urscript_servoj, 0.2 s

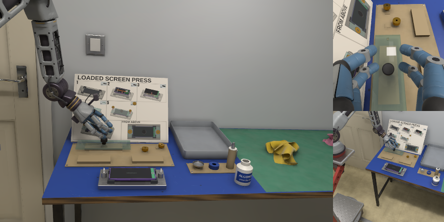R joints 29 50 120 70 -45 76, 637 -413 82, 0 -75 -66, -100 0 1, 38, tips 18 -27 146, 18 27 146, -18 27 147, -18 -27 146. Torso joints 487. Base. Camera -488 -453 540, 94 -17 -31, -15 -99 8
servoj([0.5125, 0.8687, 2.0944, 1.2177, -0.7789, 1.3326])
rq_move(178)
set_thumb([0.018, -0.027, 0.146])
set_index([0.018, 0.027, 0.146])
set_middle([-0.018, 0.027, 0.147])
set_ring([-0.018, -0.027, 0.146])
set_torso([0.487])
set_base([0.000, 0.000, 0.0000])

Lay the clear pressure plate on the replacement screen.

servoj([0.5104, 0.9087, 2.0803, 1.1897, -0.7946, 1.3751])
set_thumb([0.018, -0.027, 0.147])
set_ring([-0.018, -0.026, 0.147])
